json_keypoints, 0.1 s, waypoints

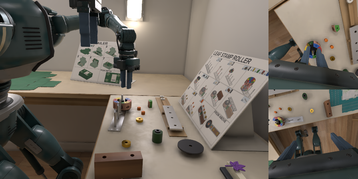R 317 -153 305, 0 0 -100, 0 -100 0, 110. L 415 146 106, 1 -1 -100, 77 -64 1, 21. Base. Camera 410 -676 328, 5 96 -28, 100 -4 3
{"right": {"points": [317.1, -153.1, 424.9, 317.1, -88.1, 304.9, 317.0, -218.1, 305.0]}, "left": {"points": [414.2, 146.7, 225.6, 431.1, 132.7, 105.9, 399.3, 158.9, 105.4]}, "base": [0.0, 0.0, 0.000]}

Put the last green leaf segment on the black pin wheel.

{"right": {"points": [317.4, -153.2, 424.8, 317.4, -88.2, 304.8, 317.3, -218.2, 304.9]}, "left": {"points": [486.9, 151.6, 219.9, 507.2, 144.6, 100.0, 467.8, 156.8, 99.7]}, "base": [0.7, 0.2, -0.001]}
